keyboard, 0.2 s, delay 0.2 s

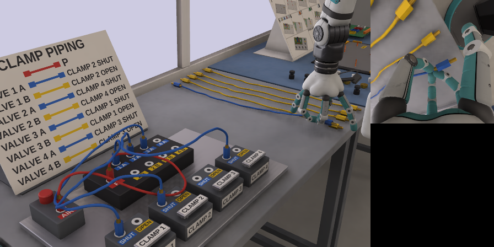R 366 527 1057, 0 100 0, -65 0 -76, 3, tips 0 -9 133, 90 -29 145, 5 8 133, -6 7 133, -90 -29 145. Base. Camera 558, 0 45 89, 100 1 0

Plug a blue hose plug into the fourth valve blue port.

> a11 r33 s11 e14 x3 thumb 0 2 -1 middle -1 -1 -1 ring 1 -1 -1
